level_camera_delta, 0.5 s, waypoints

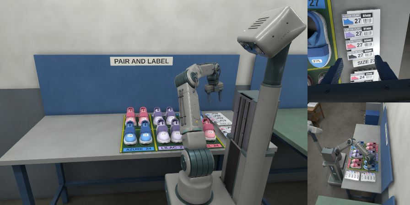R 416 428 1230, 20 98 4, 97 -20 16, 64. Base. Camera 585, 0 34 94, 100 -1 0

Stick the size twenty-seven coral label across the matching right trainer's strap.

R500552500
